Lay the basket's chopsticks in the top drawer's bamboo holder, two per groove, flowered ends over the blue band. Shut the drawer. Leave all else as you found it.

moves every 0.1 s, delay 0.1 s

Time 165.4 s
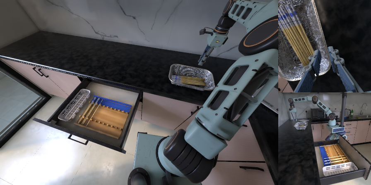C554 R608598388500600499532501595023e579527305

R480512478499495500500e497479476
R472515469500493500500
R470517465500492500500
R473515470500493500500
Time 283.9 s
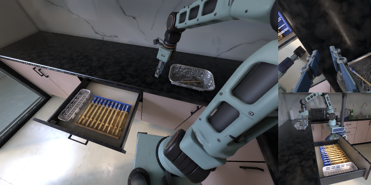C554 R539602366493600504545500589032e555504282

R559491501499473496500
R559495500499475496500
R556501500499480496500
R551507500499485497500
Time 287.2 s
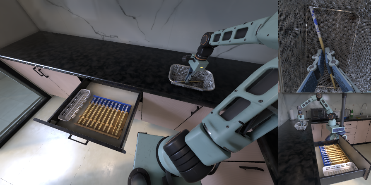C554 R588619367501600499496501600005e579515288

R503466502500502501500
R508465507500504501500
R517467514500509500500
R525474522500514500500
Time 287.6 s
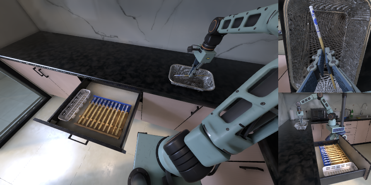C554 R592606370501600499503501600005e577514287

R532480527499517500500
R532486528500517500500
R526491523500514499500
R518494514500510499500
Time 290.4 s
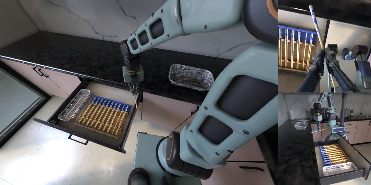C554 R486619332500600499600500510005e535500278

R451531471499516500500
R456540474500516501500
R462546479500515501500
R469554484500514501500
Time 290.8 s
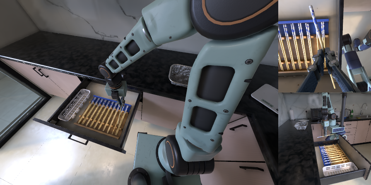C554 R467635321501600499599499487005e524506293

R477557490500513501500
R485551493500510501500
R491542497501507500500
R496534499
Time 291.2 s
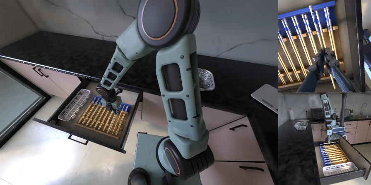C554 R459657317500600498596499473005e509517304

R499528500
R500521500
R500515500500500500512
R500507500e498505505
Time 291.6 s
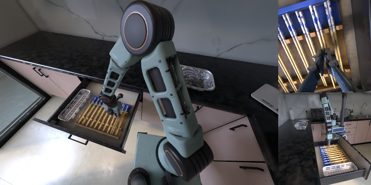C554 R459667317500600498596499472008e503522307

hold
hold
hold
hold
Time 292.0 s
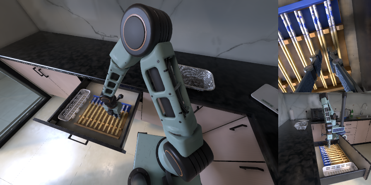C554 R459667317500600499596500472018e503523308

hold
R499486500
R497470500500500500490
R489457500502500500500
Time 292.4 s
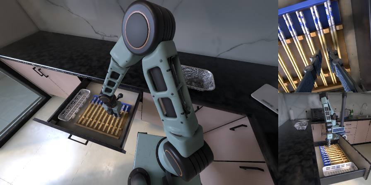C554 R458661317500600499596500472018e506519305

R479451501503500500500
R471445500504499500500
R468444498505499501500
R462449492505500501500
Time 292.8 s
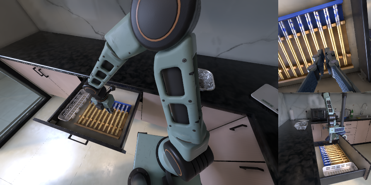C554 R445635316499600506596503473006e510510294

R456457486506500500500e490496484
R449470479507499500500
R445481472508499501500
R445492467508500501500
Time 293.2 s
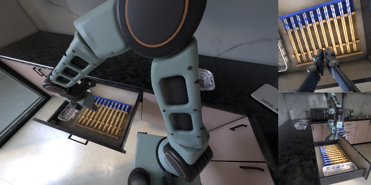C554 R426624308499599515596505474006e502510287

R445498465508500501500
R444501464508499502500
R445501465508499502500
R446501466508499502500
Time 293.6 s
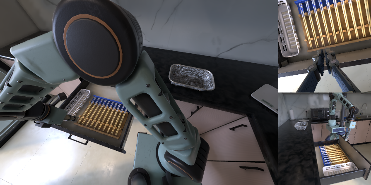C554 R402623293497596527596510475006e483519281

R446501465508499502500
R446501465508499502500
R447504467508499502500
R456517474507499502500
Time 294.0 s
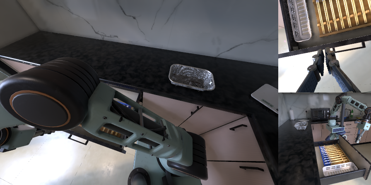C554 R378624278496593538596514477006e464534268

R468531483507499502500e471540479
R483542496505499502500
R494548504503499501500
R501546509502500501500
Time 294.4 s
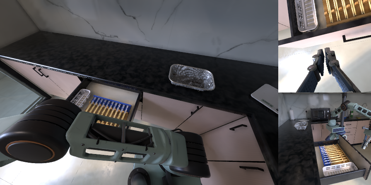C554 R370641275495589545596516479006e454549262

R503541509502500501500
R504529513
R504516515
R503505511
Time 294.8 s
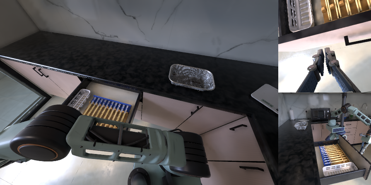C554 R371653280494588547596517479006e452553264

hold
hold
hold
hold
R502500507
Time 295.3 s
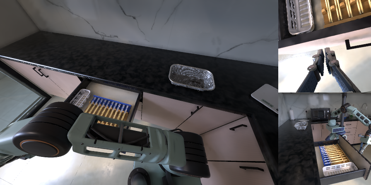C554 R371654281494588546596517479006e453553264

R505500515
R507500522501500500500
R508501525503500500500
R512501539505500500500e506493516
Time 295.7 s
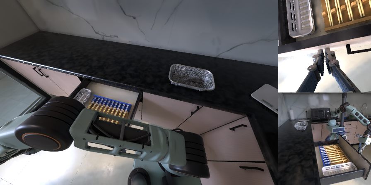C554 R374654288493588547596518480006e454550268

R514501547505499499500
R515501551506499499500
R515501550506499500500
R515501548506499500500
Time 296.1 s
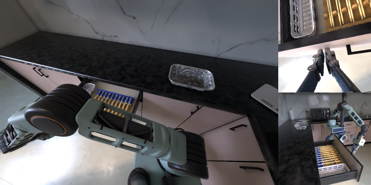C554 R380654307492584553597520483006e458547275

R515501548506499500500
R515501548506500500500
R514501547506500500500
R514501547506499499500e505500515
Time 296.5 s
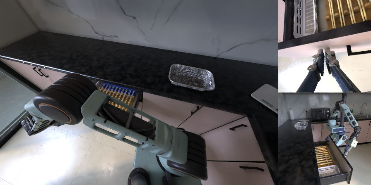C554 R386655326491580560597521486006e460545280

R515501547506499499500e506500516
R515501548505499500500
R514500547505499500500
R514501547506499500500
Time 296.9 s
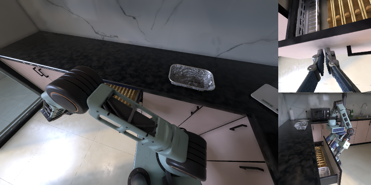C554 R392655346490575565597522489006e463545286

R514501545506500500500
R512500540504500500500
R510500534
R509500530501500500500
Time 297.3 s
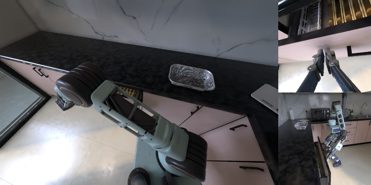C554 R397655363490571569597522491006e464546291

R509500528
R508500526
R507500524
R506500520
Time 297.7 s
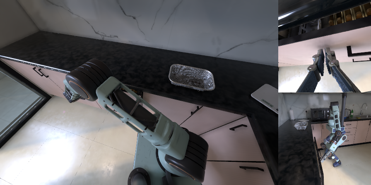C554 R401655374490571570597522491006e466548296

R505500517
R505500517
R505500516
R503500511
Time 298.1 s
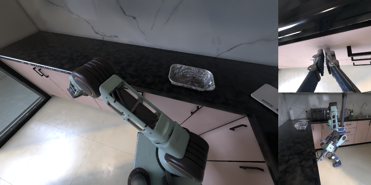C554 R403655381490571570597522491006e468549299

hold
hold
hold
hold
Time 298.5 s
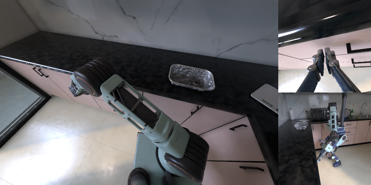C554 R403655382490571570597522491006e468549300

hold
R500500499
hold
R499499499
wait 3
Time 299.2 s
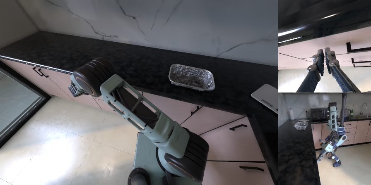C554 R403655381490571570597522491006e468549300

R501500501
R501500503
R502500505
R502501505
R501501505
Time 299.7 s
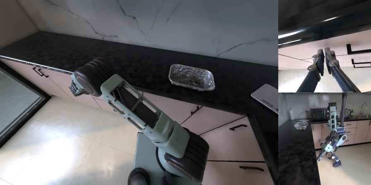C554 R403655383490571570597522491006e468549300

R501500505
R502500505
R502500506
R503500507
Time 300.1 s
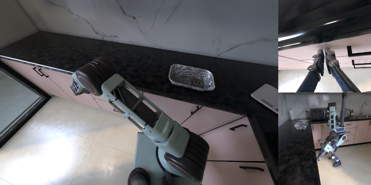C554 R403655384490571570597522491006e468549301

R500501500500500500500
R500500500
hold
hold
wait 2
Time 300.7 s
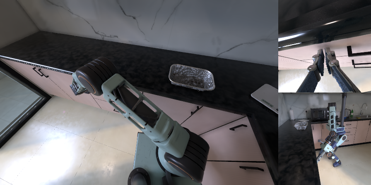C554 R403655384490571569597522491006e469549301

R498495490501500500540
R494489478501500500540
R489485467500500500540
R489484463500500499540
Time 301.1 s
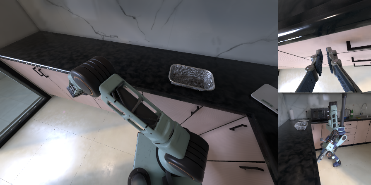C554 R401651375490571570597523491026e468545296

R489482462500500499540
R489483463500500500540
R491487470500500500540
R493490478500500500540
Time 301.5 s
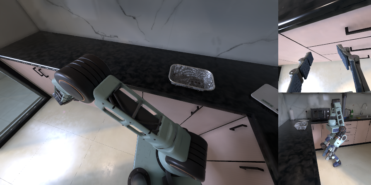C554 R396644360490570570597523492083e467539288

R497495489500501500540
R499499497500500500540
R500501501499500500527
hold
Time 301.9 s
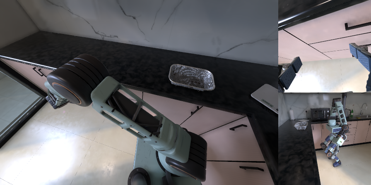C554 R396643357490571570597522491138e467538287

R499500500500500500500
hold
R500500500
hold
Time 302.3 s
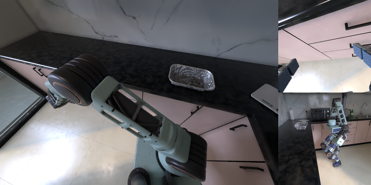C554 R395643357490571570597522491138e467538287

hold
hold
hold
hold
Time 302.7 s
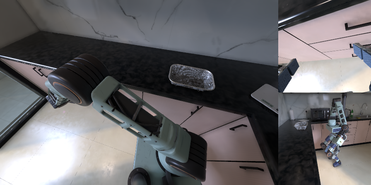C554 R396643357490571570597522491138e467538287

hold
hold
hold
hold
